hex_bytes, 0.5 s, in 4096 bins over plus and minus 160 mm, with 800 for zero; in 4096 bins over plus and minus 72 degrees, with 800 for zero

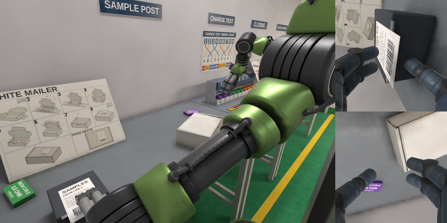R 301 236 878, -37 93 -6, -59 -29 -76, 39, tips 0 -28 145, 12 28 146, -12 27 146. L -172 352 292, -62 34 71, 23 94 -26, 32, tips 0 25 145, 12 -24 146, -12 -25 147. Base. Camera 432, 0 37 93, 100 0 0

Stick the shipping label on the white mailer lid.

800800800800800800B118008008008008008008008008007FF801805800800800CEB8007D17FE800846803800847803800800800
